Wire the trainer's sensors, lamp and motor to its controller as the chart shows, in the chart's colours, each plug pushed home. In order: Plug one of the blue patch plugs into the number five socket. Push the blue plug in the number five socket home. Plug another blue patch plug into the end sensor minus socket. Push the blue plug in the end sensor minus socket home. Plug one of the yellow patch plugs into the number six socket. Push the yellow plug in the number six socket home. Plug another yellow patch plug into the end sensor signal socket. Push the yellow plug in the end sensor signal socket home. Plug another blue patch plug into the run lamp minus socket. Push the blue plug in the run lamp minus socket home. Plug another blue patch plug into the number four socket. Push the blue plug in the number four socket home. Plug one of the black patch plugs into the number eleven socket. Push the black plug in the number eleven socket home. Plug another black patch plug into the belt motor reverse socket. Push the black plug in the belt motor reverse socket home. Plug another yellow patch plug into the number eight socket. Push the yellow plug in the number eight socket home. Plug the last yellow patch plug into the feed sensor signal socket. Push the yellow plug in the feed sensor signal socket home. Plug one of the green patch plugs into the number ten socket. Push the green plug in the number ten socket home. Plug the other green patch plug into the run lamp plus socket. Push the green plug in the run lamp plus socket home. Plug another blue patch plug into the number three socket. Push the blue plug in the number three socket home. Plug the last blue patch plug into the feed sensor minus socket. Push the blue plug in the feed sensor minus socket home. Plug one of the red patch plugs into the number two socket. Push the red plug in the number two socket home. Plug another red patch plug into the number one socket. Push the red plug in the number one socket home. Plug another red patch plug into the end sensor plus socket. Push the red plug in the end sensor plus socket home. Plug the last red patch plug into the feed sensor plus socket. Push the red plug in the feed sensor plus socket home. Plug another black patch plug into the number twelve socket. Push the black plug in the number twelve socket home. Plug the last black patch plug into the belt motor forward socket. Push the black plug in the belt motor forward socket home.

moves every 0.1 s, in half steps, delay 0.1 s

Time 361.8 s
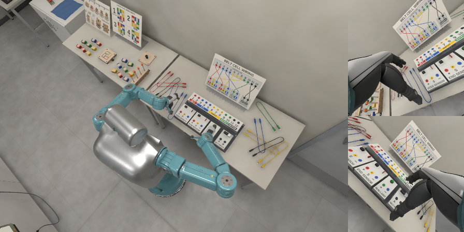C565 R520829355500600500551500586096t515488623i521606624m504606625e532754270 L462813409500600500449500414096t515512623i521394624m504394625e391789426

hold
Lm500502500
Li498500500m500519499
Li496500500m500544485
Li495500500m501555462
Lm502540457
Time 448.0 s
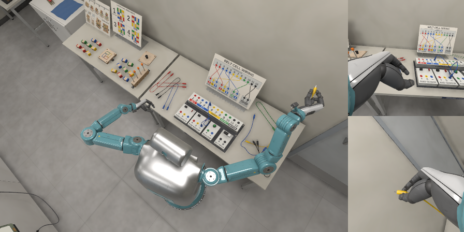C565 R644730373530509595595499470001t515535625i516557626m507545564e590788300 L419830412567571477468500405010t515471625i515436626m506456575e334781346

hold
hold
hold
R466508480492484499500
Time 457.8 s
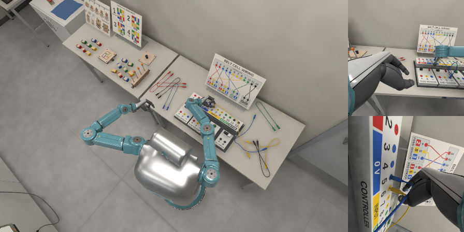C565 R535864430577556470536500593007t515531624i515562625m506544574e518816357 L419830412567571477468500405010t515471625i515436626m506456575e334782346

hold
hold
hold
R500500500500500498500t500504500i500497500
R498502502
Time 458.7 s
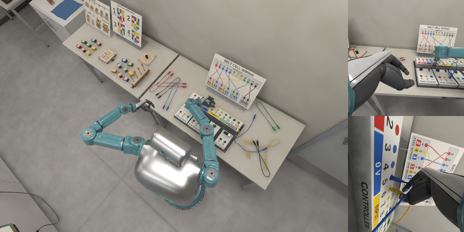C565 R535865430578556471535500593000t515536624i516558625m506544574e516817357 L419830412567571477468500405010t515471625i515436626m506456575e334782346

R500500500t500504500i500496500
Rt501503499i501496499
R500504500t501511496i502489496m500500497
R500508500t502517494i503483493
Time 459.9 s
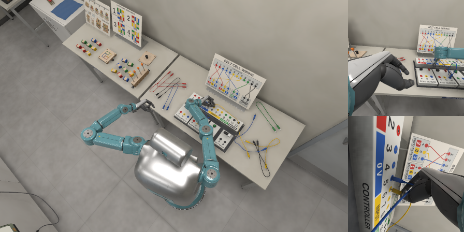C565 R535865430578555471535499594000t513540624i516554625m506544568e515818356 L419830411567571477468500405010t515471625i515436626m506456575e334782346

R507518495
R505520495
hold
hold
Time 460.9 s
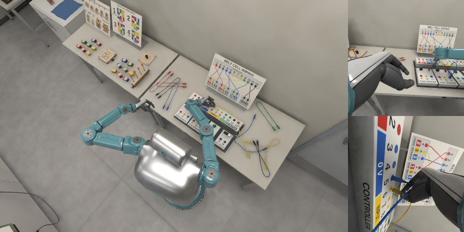C565 R535866430579555472535498594000t513540624i516555626m506544569e516818356 L419830411567571477468500405010t515471625i515436626m506456575e334782346

R507524493
R507524495
hold
R505524495
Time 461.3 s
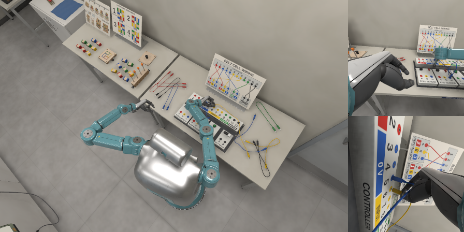C565 R535866430579555472535498594000t513540624i516555626m506544569e516818356 L419830411567571477468500405010t515471625i515436626m506456575e334782346

hold
R505524493
R507524491
hold
R507524495
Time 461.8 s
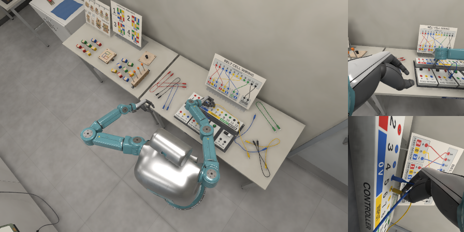C565 R535866430579555472535498594000t513541624i516556626m506544569e517819356 L419830411567571477468500405010t515471625i515436626m506456575e334782346

hold
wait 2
R507522495
R504522497
R504524497
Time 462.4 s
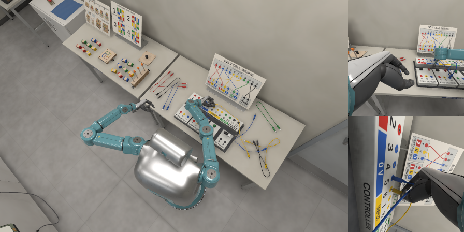C565 R535866430579555472535498594000t513541624i516556626m506544569e516818356 L419830411567571477468500405010t515471625i515436626m506456575e334782346

R507526495
hold
hold
R507522495
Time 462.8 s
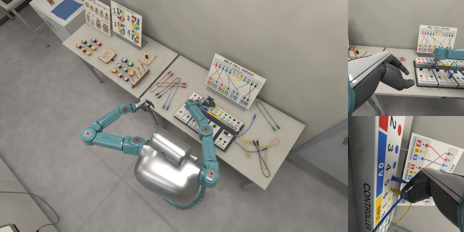C565 R535867430579555472535498594000t510540624i516556626m506544569e515819356 L419830411567571477468500405010t515471625i515436626m506456575e334782346

R507518495
R507518493
R509516491
R511516493
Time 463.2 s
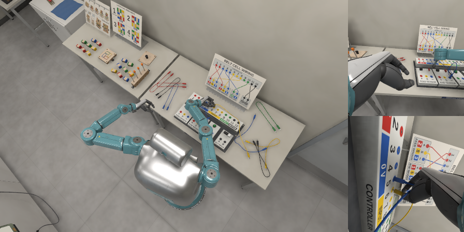C565 R535867430579555472535499594000t509540623i516556626m506544569e516819356 L419830411567571477468500405010t515471625i515436626m506456575e334782346

R511516495
hold
hold
hold
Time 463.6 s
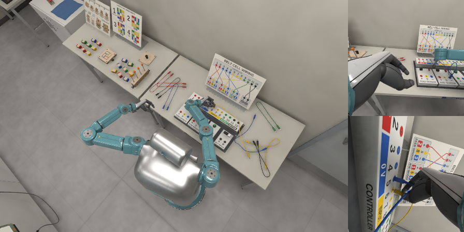C565 R535867430578555472535499594000t509540624i516556626m506544569e515819356 L419830411567571477468500405010t515471625i515436626m506456575e334782346

Rt507505499
Rt507500500i501497499m500500502
Rt507493501i500504500
R509516495t506490501i499508500m500500502
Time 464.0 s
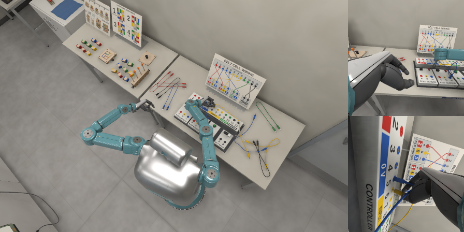C565 R535867430578555472535499594000t509538623i516557626m506544570e515819356 L419830412567571477468500405010t515471625i515436626m506456575e334782346

Rt507490501i499508499m500500502
Rt504494500m500500502
Rt501498500i500502500m500500502
Rm500500502
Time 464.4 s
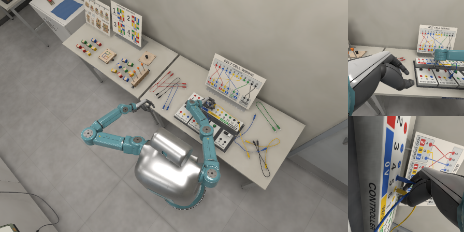C565 R536869429578555471536500593010t516529624i515564625m506544573e516820356 L419830412567571477468500405010t515471625i515436626m506456575e334782346

R498496502t499501500i500499500
R492486503502498498500
R487474507
R487468507
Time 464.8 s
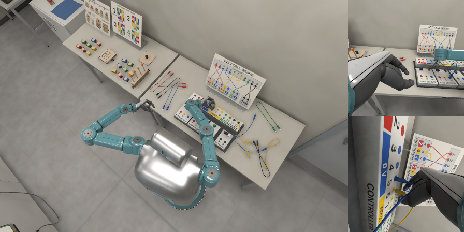C565 R535866430578555472535499594009t515530624i516564625m506544574e516818356 L419830412567571477468500405010t515471625i515436626m506456575e334782346

R487456507
R489438505
R498432502
R506446499498500498500
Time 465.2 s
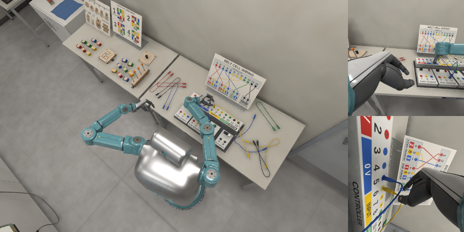C565 R532856431579555472534498594009t515530624i516564625m506544574e517815357 L419830412567571477468500405010t515471625i515436626m506456575e334782346

R510466497
R506486497
hold
R500500500
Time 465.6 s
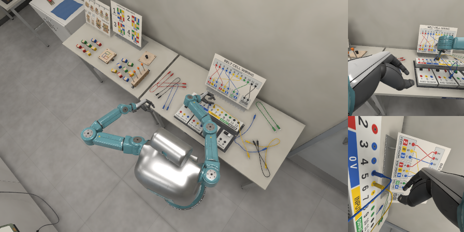C565 R534850431579554472534499594009t515530624i516564625m506544574e521811358 L419830412567571477468500405010t515471625i515436626m506456575e334782346

hold
hold
Rt500497501i499504502
Rt500486503i499517503
Rt499472502i499530501
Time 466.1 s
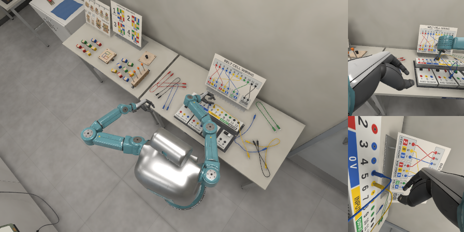C565 R534850431579554472534499594013t515528625i515567626m506544574e521811358 L419830412567571477468500405010t515471625i515436626m506456575e334782346

Rt500465498i500534497
Rt500472496i501524496
Ri501512497
hold
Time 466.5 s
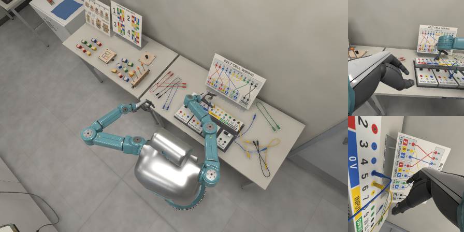C565 R534850431579554472534499594067t515492624i515603625m506544574e521811358 L419830412567571477468500405010t515471625i515436626m506456575e334782346

hold
Rt500506501i500498500
R502502500t500512501i500493501
Rt500514500i500488501
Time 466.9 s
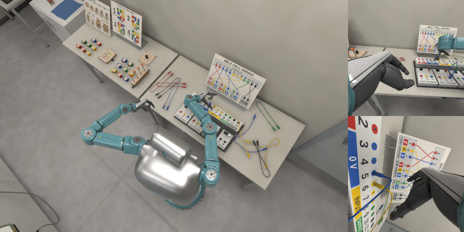C565 R534850431579554472534499594070t515489623i515604624m506544574e521811358 L419830412567571477468500405010t515471625i515436626m506456575e334782346

Rt500512496i500485496
Rt500511489i500486490
Rt501512484i501487483
Rt501510487i501489487
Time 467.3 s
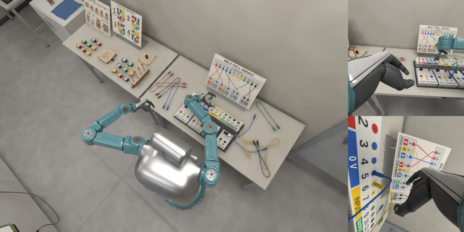C565 R534850431579554472534499594042t515507620i515586620m506544574e521811358 L419830412567571477468500405010t515471625i515436626m506456575e334782346

Rt501511492i501490493
Rt501511497i501490499
R500500500498500500500t501511499i501489500
Rt501509500i501495500
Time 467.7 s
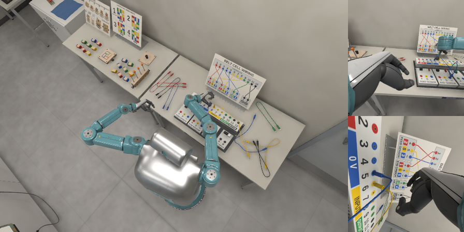C565 R534850431579554472535499594019t517523607i517570608m506544574e521811358 L419830412567571477468500405010t515471625i515436626m506456575e334782346

Ri501495500
Rt500502500i500499500
R500500500500500498500t499495499i500494498m500500499
Rt500497500i500499500m500499500
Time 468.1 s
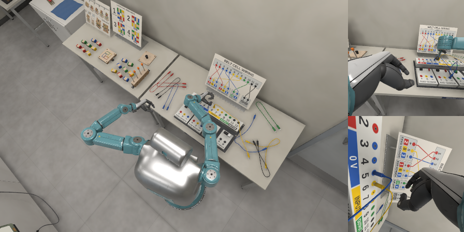C565 R534850431579554471535500594009t517530607i518564608m506544574e520811358 L419830412567571477468500405010t515471625i515436626m506456575e334782346

Rt500500499i500499500
R502506498t501506498i501496498m500500499
R504514498t500502500i500501500m500501500
R508524497t500502500i500499500
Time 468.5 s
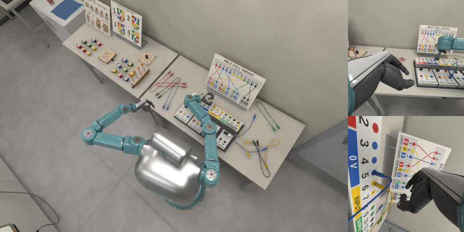C565 R534850431580553471535499594008t517529606i518562607m506543574e520811358 L419830412567571477468500405010t515471625i515436626m506456575e334782346

R508530497t500500501i499503501m500500501
R511538495
R513540495
R515540496
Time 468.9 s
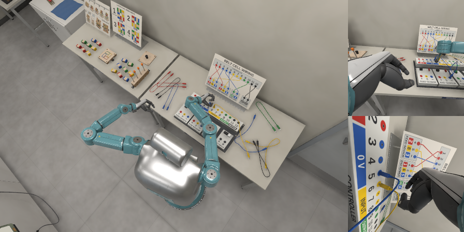C565 R536858430580553471535499594008t517531606i518563607m506544574e521816357 L419830412567571477468500405010t515471625i515436626m506456575e334782346

R513538495
R509532495
R506524497
R504514498
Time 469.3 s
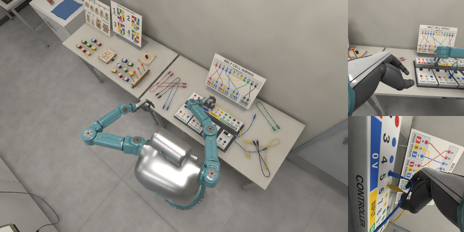C565 R539865429580553471535499594008t517531606i518564608m506543574e521819356 L419830412567571477468500405010t515471625i515436626m506456575e334782346

hold
hold
hold
R500500500498498500500t500505500i500495500
hold
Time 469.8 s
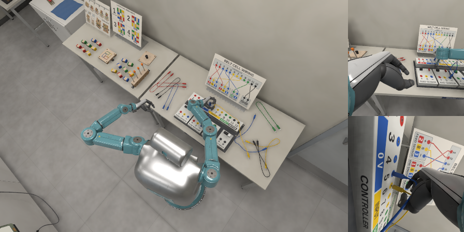C565 R539866429580553471535499594008t517531606i518564608m506543574e521819356 L419830412567571477468500405010t515471625i515436626m506456575e334782346

hold
Ri501495500
Rt500501500i501495500
Rt500501500i500495500
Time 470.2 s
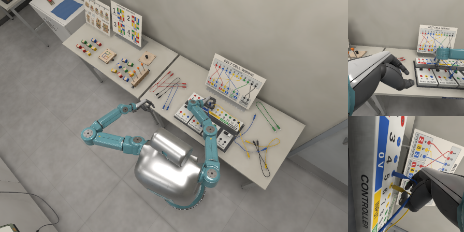C565 R539866429580553471534500594000t517536606i519557608m506543574e522819356 L419830412567571477468500405010t515471625i515436626m506456575e334782346

Rt500502500i500495500
Rt500503500i500495500
R500500502t500501499i500498499
R500504502t501506496i502493495m500500498
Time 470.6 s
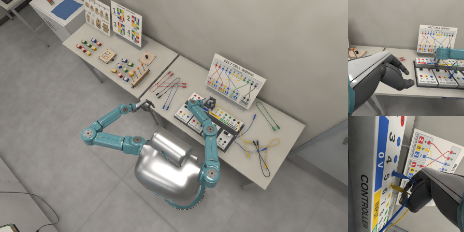C565 R539866429580553471534500594000t517536607i519553609m506543574e521819356 L419830412567571477468500405010t515471625i515436626m506456575e334782346

R500506500t501511494i502489493m500500497
R498508498i502489493m500500497
R498510498t501512494m500500497
Rm500500497
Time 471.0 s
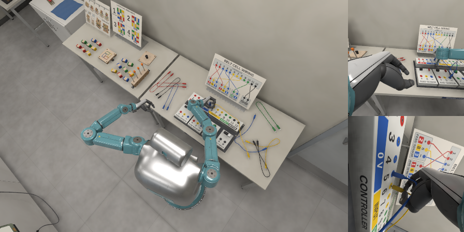C565 R539866429580553472534499594000t517537606i520554609m506543571e521820356 L419830412567571477468500405010t515471625i515436626m506456575e334782346

Rm500500497
Rt502511494m500500497
hold
R500510498m500500497
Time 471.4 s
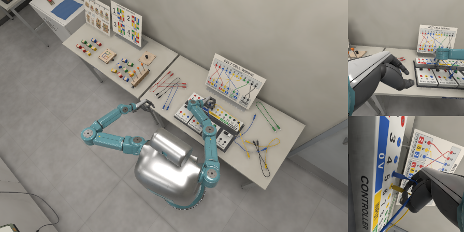C565 R539866429580553472534499594000t517537606i519554609m506544567e521820356 L419830412567571477468500405010t515471625i515436626m506456575e334782346

R500514498
R500516498m500500497
R500518496
R500518496
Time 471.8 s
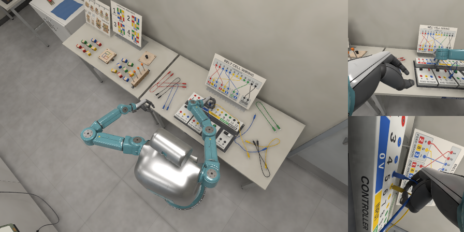C565 R539867429580553472534499594000t517537606i519554609m506544564e520820356 L419830411567571477468500405010t515471625i515436626m506456575e334782346

Rm500501499
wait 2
R498518498
R498518500
R498520498
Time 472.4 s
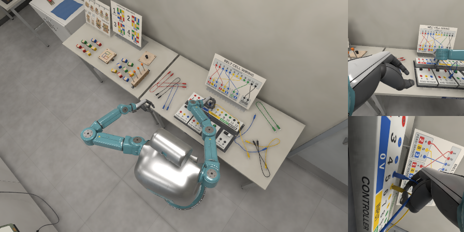C565 R539868429580553472534499594000t517537606i519554608m506544563e519820356 L419830411567571477468500405010t515471625i515436626m506456575e334782346

R500516498
R502516498
hold
R500516498
